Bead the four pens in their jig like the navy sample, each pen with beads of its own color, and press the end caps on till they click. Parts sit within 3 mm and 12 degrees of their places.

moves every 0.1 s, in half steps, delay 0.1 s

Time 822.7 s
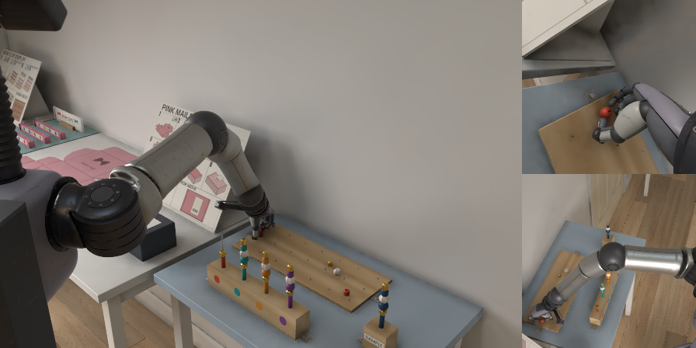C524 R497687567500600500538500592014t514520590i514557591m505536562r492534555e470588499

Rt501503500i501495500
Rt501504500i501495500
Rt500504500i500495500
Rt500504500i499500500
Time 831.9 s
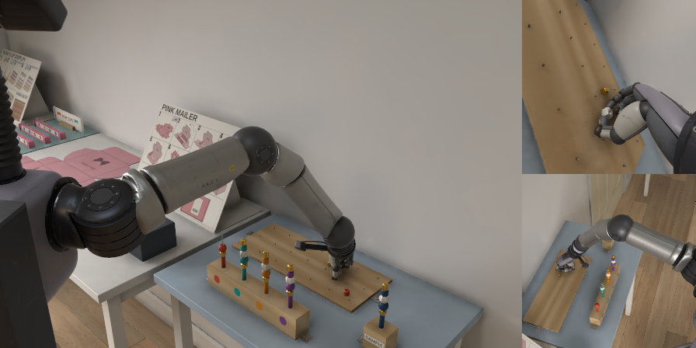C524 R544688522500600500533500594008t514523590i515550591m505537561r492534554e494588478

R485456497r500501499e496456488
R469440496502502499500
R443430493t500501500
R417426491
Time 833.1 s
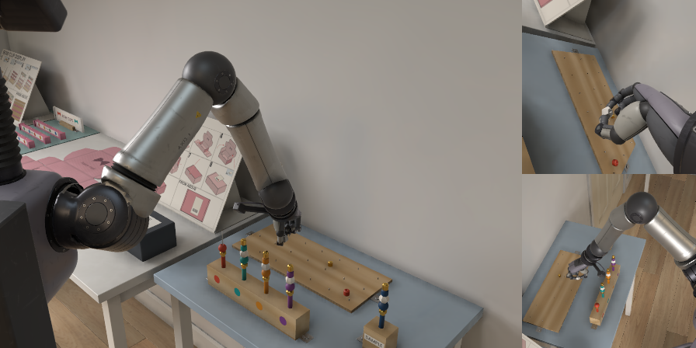C524 R507659518500600501536499593007t514524591i515551592m505537559r492535553e470549474

R377446484500502500500
R380448485e378450490
R392456486498502501500e389460485
R409468488498502501500e408472482
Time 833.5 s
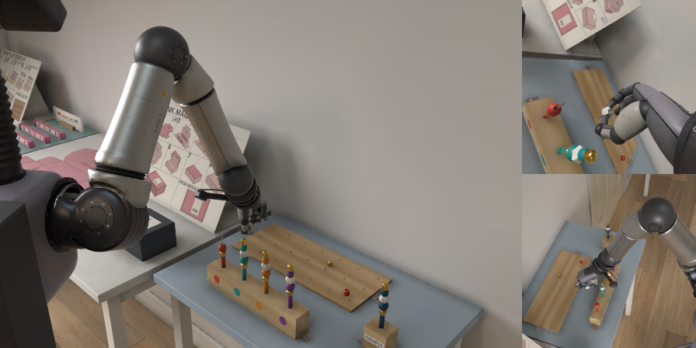C524 R487650516500600501537499593007t514524591i515551592m505537559r492535553e450540473

R435482491e436484485
R456492493e460492491
hold
R488498499
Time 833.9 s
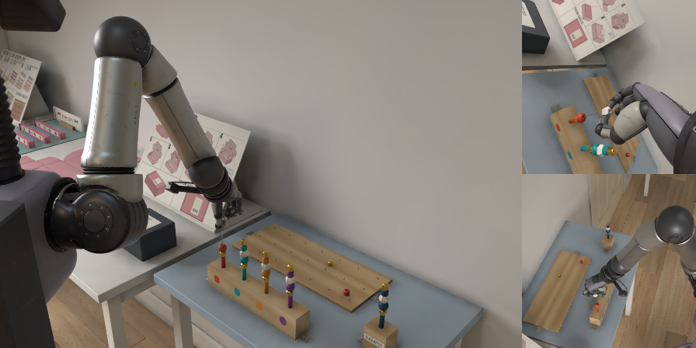C524 R477647514500600500538500592007t514524591i515551592m505537559r492535553e441538471

hold
hold
hold
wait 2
R496512502
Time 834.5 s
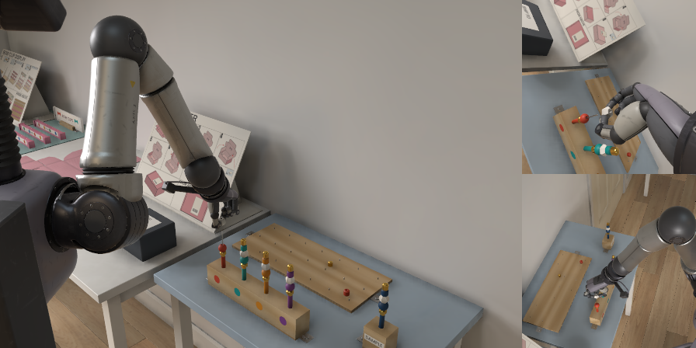C524 R476647514500600500538500593007t514524591i515551592m505537559r492535553e441538471

R496522502
R496526502
R497520504
R498516501
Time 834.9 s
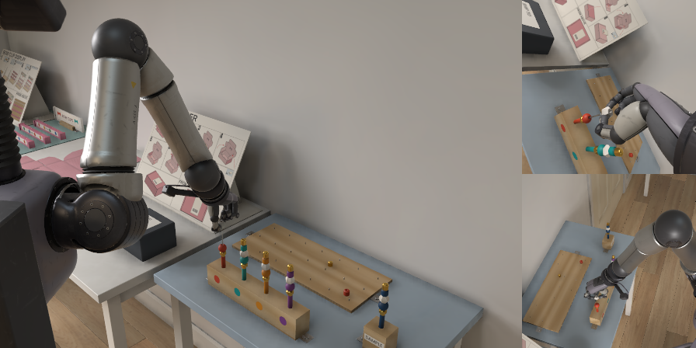C524 R476650514500600500538500593007t514524591i515551592m505537559r492535553e441541475

R497518499
R499534498
R499552498
R500550500
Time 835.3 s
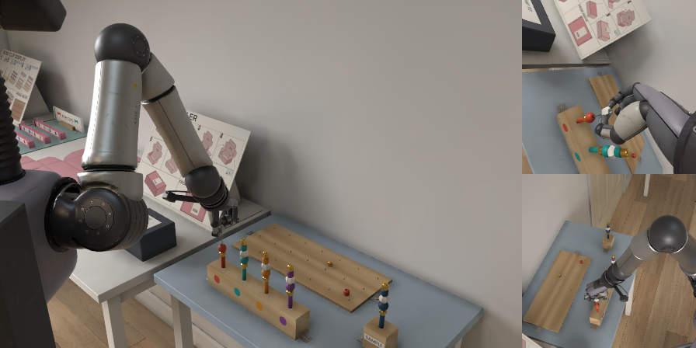C524 R476655514500600500538500593007t514524591i515551592m505537559r492535553e441545481

R498534501
R497516499
hold
hold
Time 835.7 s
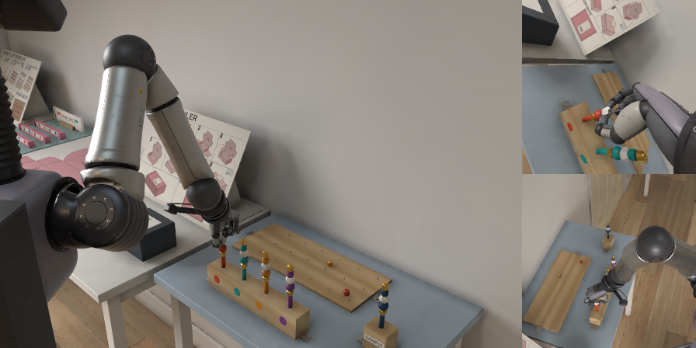C524 R476660514500600500538500593007t514524591i515551592m505537559r492535553e441549485

hold
hold
hold
R498500501i500499500
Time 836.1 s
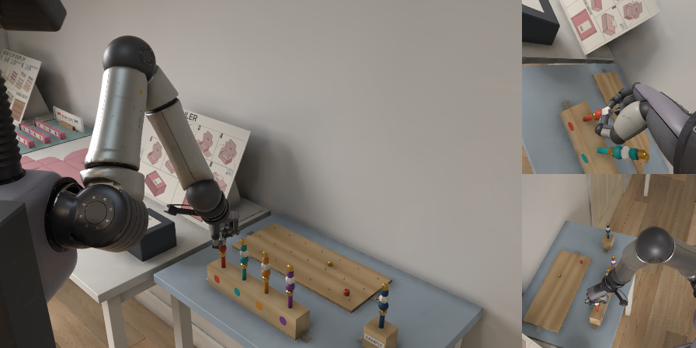C524 R476660514500600500538500593007t514524591i515551592m505537559r492535553e441549486

Rt500499500i500499500
Rt500498500i500501500
R497496499t500497500i500503500
R499480498t500496500i500504499
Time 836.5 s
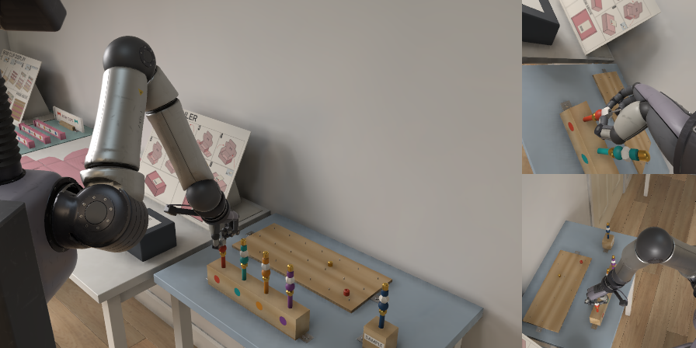C524 R476661514500600500538500593009t514522591i515552592m505537559r492535553e441549486

R501458497t499494500i499508499m500500501r500500501
R520428495t500497500m500500502r500499502
R542412490
R577426483m500500502
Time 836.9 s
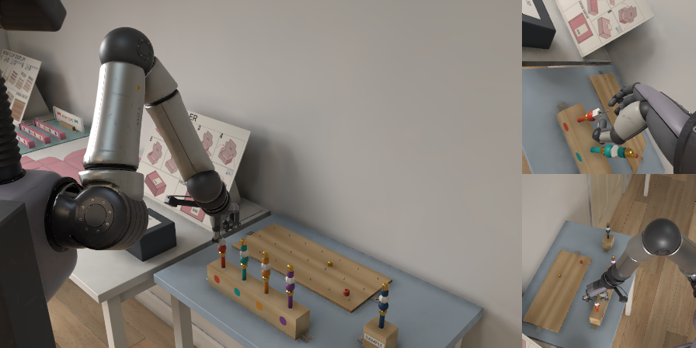C524 R478652514500600500538500593018t514518591i514560591m505537561r492534554e444541476

R604460476r500500501
R623500473e620508453
R630530472e620532475
R627548471e617548488
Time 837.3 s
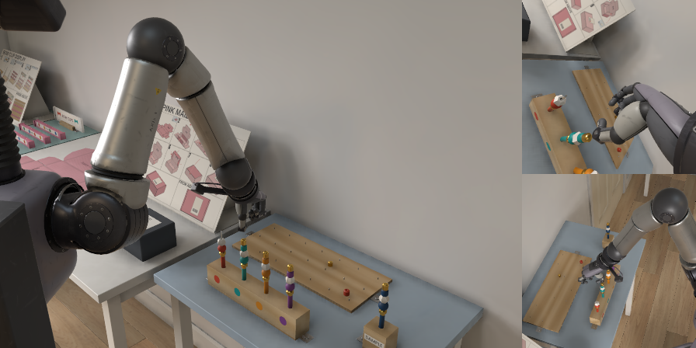C524 R497648510499600500538500593018t514518591i514560591m505537562r492534555e462540465

R625558472e616558486
R621564472e612566486
R619568473e605574482
R617574474e597582484
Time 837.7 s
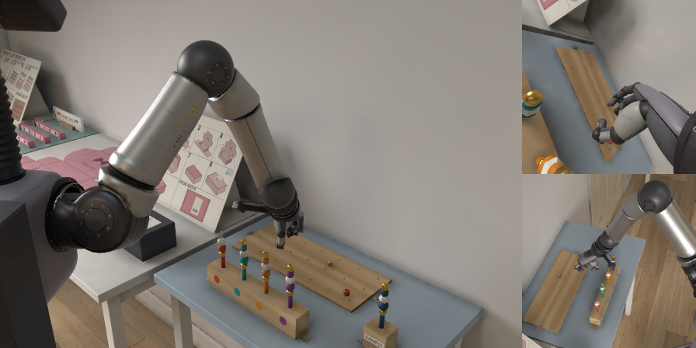C524 R517658506499600500538500593018t514518591i514560591m505537562r492534555e481550462

R616576477501502497500e589590486
R613580480
R610580482
R592570487
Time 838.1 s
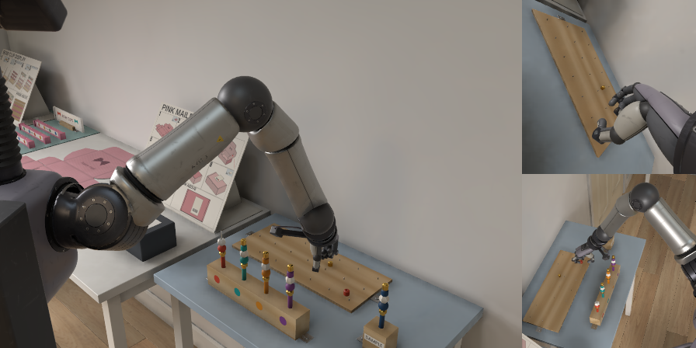C524 R536671503500600500538500592018t514518591i514560591m505537562r492534555e494565461

R573558490
R547540496
R529526499
R513512500
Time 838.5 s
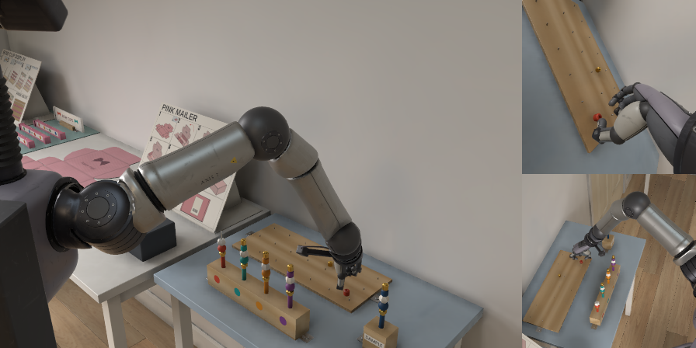C524 R546680502500600500538500592018t514518591i514560591m505537562r492534555e499576462

hold
R501500502500500500500
hold
hold
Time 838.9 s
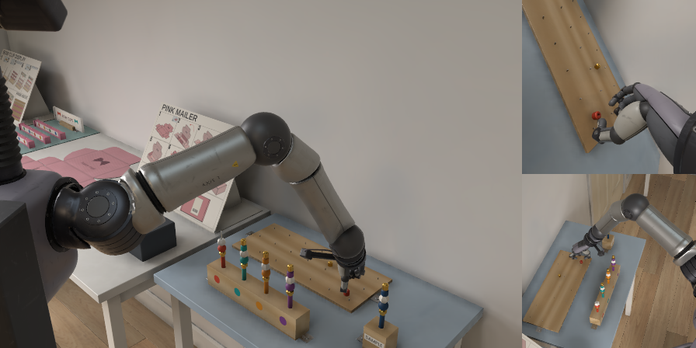C524 R547681502500600500538500592018t514518591i514560591m505537562r492534555e500577463

R497498499
R497512499t500506500i500495501
R499536498
R500548500i500495500
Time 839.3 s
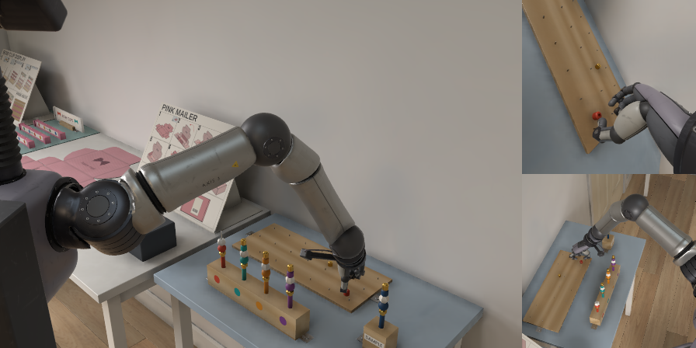C524 R547682502500600500538500592012t514522591i514557592m505537562r492534555e500579463

R500538500i501494500e515536490
R498522501i501494500
Rt501501500i501495500
Rt501503500i501494500
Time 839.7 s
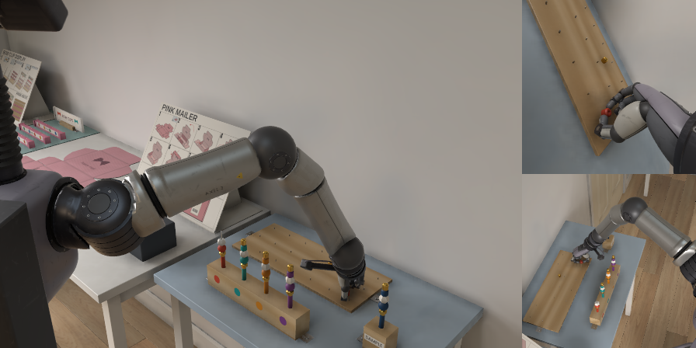C524 R547688502500600500538500592006t514524591i515550592m505537562r492534555e502583462

Rt500503500i500494500
Rt500500499i500499499
Ri500499498m500500499r500500499
Rt500501498m500500498r500500498
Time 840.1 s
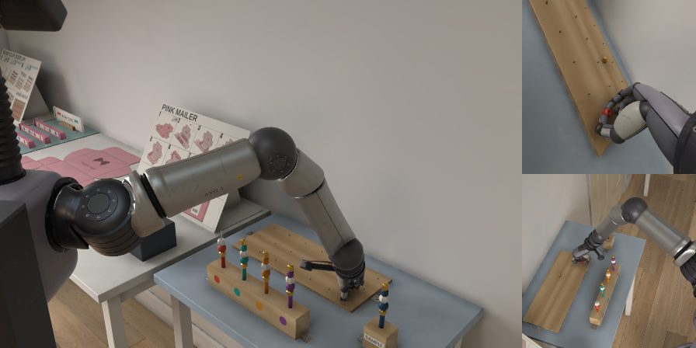C524 R547688502500600500538500592005t514524591i515548592m505537562r492534555e502583461

Rt500503499i500498499
R497492499m500500498r500500498
R497482499
R492464502
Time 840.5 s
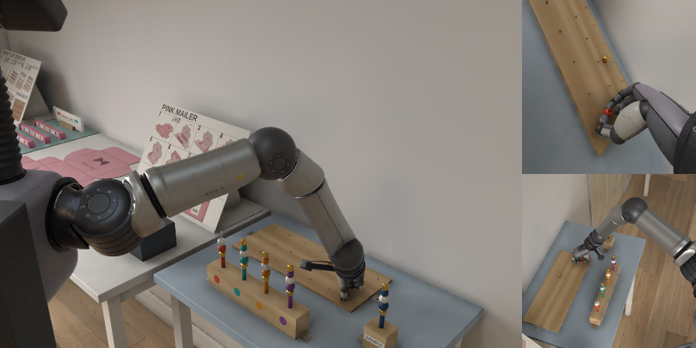C524 R547687502500600500538500592004t514526590i515548592m506537560r492534553e502582462

R483446502
R459430507
R432418512
R409412515
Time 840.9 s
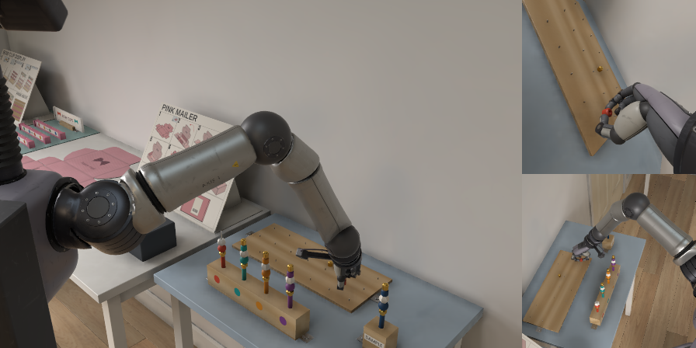C524 R542678503500600500538500592004t514526590i515548592m506537560r492534552e498572462

R394410516
R385414516
R379420519
R377426518
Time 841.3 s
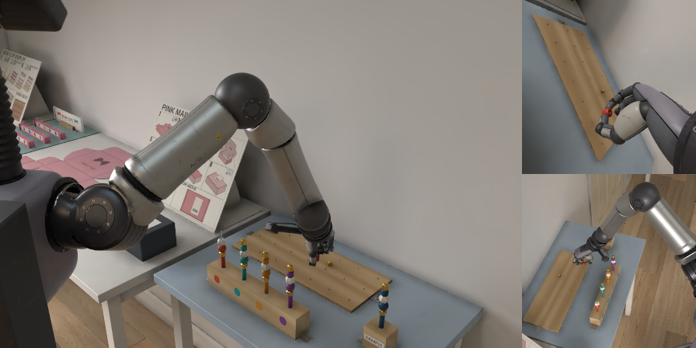C524 R524663506500600501539499592004t514526590i515548592m506537560r492534552e487556462

R373430520
R371434521
R370438521
R368446522
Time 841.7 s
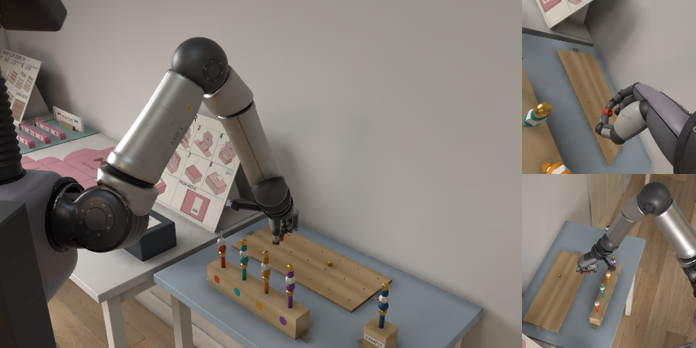C524 R504652509500600500539499592004t514526590i515548592m506537560r492534552e469544465

R366454523
R373468520
R389484516
R414498512
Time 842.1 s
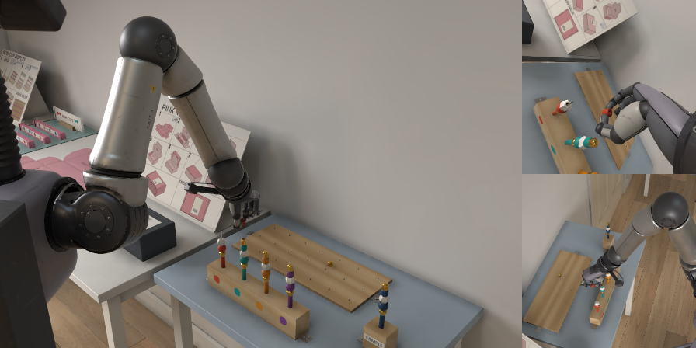C524 R484646513501600500539500592004t514526590i515548592m506537560r492534552e449538468

R442506509
R467508506
hold
R494502501
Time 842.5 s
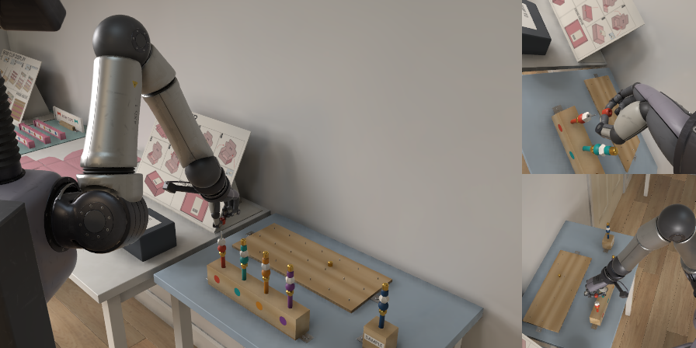C524 R476647514500600500539500592004t514526590i515548592m506537560r492534552e442538471

hold
hold
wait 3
R496510500
R494522501502500499500
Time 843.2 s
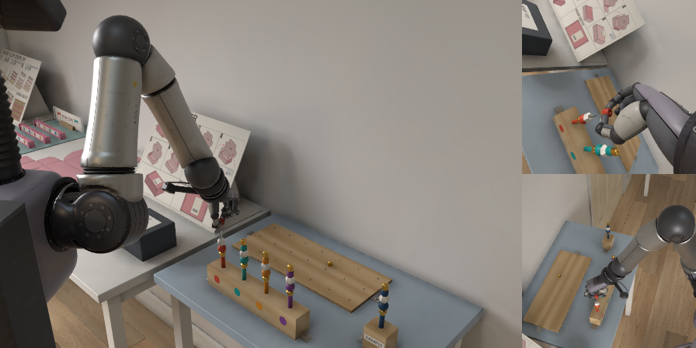C524 R476648514500600500538500592004t514526590i515548592m506537560r492534552e442538471

R494526501
R496520502
R498516501502500499500
R499514498
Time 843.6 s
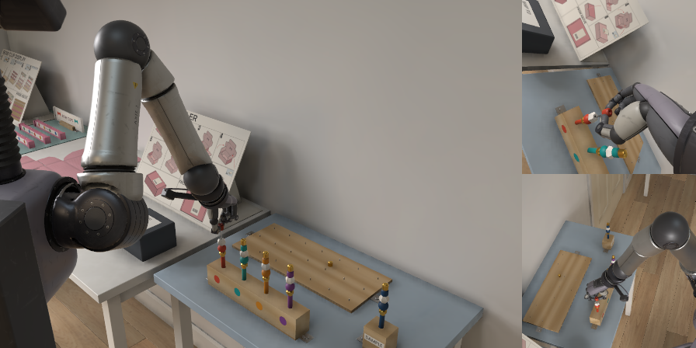C524 R476652514500600501538499592004t514526590i515548592m506537560r492534552e441541476

R499520498
R499524498
R500524500
R500518500
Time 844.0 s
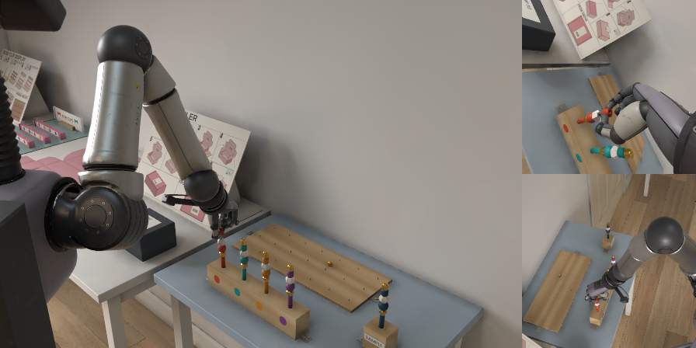C524 R476655514501600501538499592004t514526590i515548592m506537560r492534552e441544480

R500510500
hold
hold
hold
R498500501t500501500
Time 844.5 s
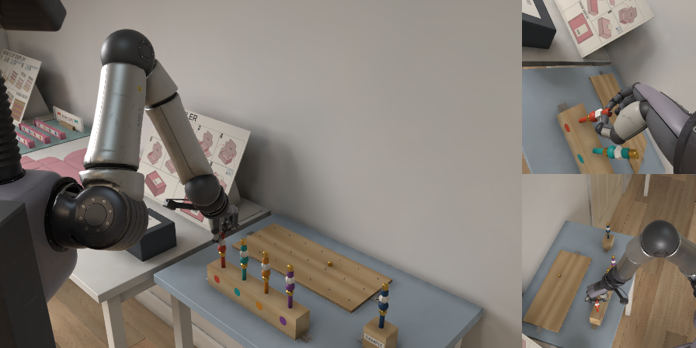C524 R476657514501600501538498592004t514526590i515548592m506537560r492534552e442546482

R498502501i500499500
Rt500499500i500501500
R497496499t500498500i500502500
R499480498t500496500i500504500
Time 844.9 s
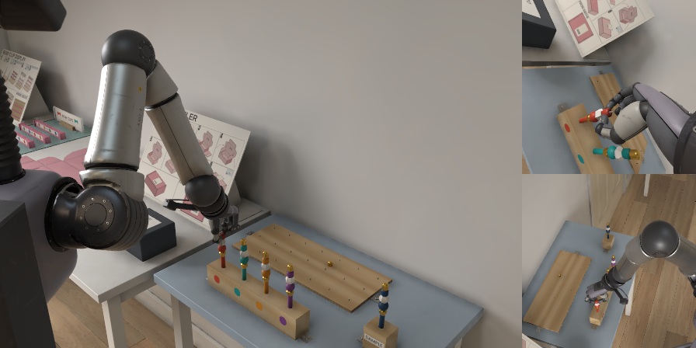C524 R476657514501600501538498592006t514524591i515549592m506537560r492534552e442546482

R506460499t499495500i499505500e498470461
R537442506500496500500t499494500i498509499m500500501r500500501
R571436511500494500500t500497500m500500502r500500502
R606458518500490500500i499505500
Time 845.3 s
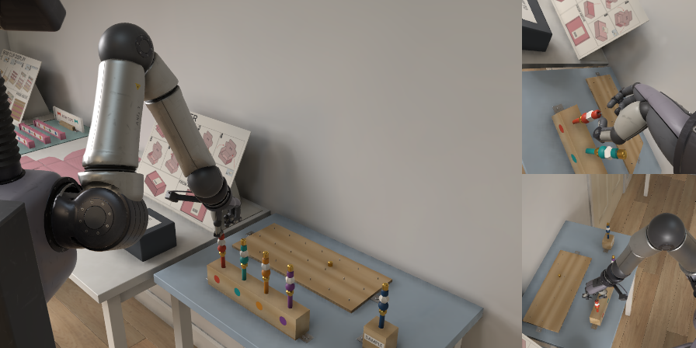C524 R480650515500600501537498593016t514518591i514558591m505537560r492534553e446540474

R629492520498488501500i500502500m500500502r500500502
R638526524497488499500
R635544523497490499500
R614548521499492498500
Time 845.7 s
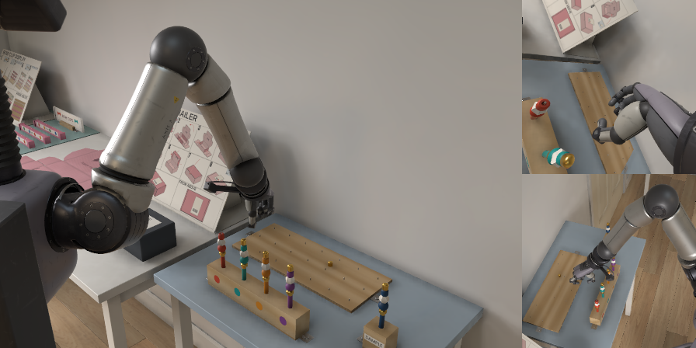C524 R502651519500600500531500595017t514518591i514560591m505537562r492534555e473545464

R587542516499494498500e617574452
R570538514501494497500e595572454
R565536514e550554501
R577546519502496499500e517552556
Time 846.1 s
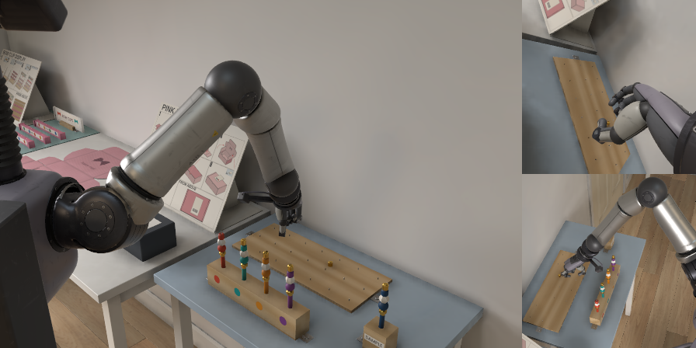C524 R515658522500600500527500596017t514518591i514560591m505537562r492534555e490556457

R592562527500494500500e503566595
R599580535498492501500
R601590536
R586586533
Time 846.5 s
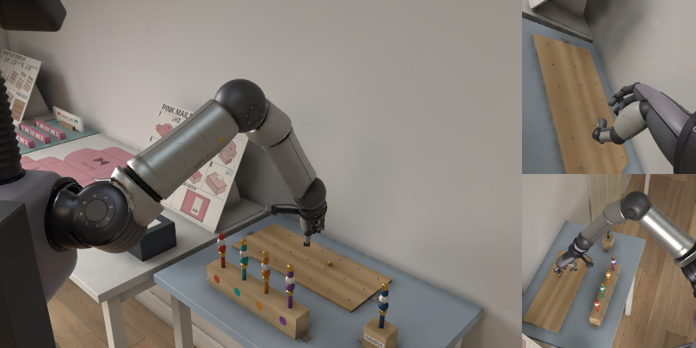C524 R531669527500600500524500597017t514518591i514560591m505537562r492534555e491569473

R566572529
R543550523
R524532517
R511516508
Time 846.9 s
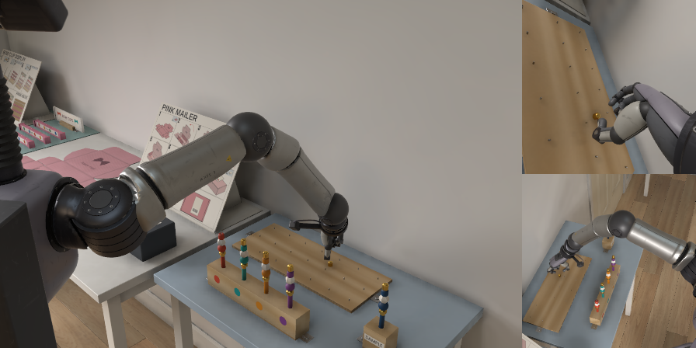C524 R540680531500600500524500597017t514518591i514560591m505537562r492534555e492584479

R504506503
hold
hold
hold
R500524500t500505500i500495500
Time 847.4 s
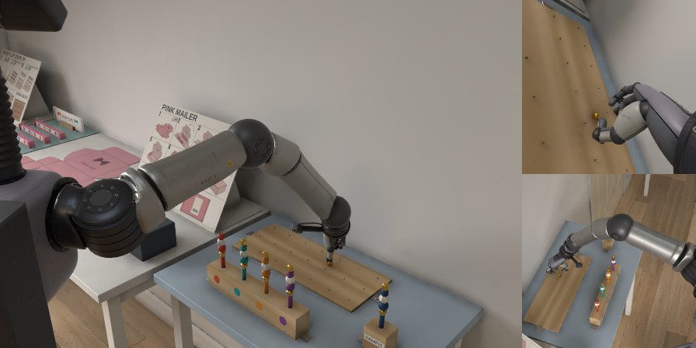C524 R541681532500600500524500597017t514518591i514560591m505537562r492534555e492585480

R500546500
R499550498500498500500i500495500
R499534498i501495500
R499514498t500502500i500495500
